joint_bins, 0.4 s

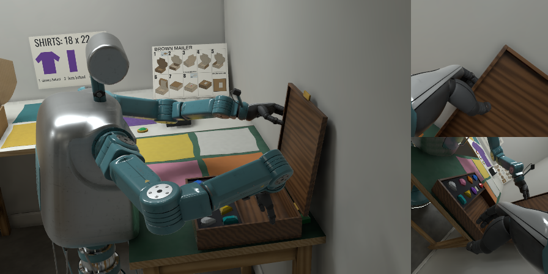R joints 66 88 -50 94 123 -78 -79, 429 -441 162, 17 -3 -98, 18 98 0, 50, tips 15 15 125, 21 80 126, 4 79 125. L joints 78 9 -65 82 13 -43 134, 673 -108 269, 36 -91 -22, -93 -37 2, 36, tips 15 -21 124, 21 -73 125, 4 -72 124. Torso joints 269. Base. Camera -108 -1435 899, 32 86 -41, 93 -37 -5

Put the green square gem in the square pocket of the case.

128 128 128 128 128 128 128 133 128 128 128 128 128 128 128 128 128 125 133 129 135 125 133 127 40 129 113 124 128 137 126 128 134 127 128 128 128 128
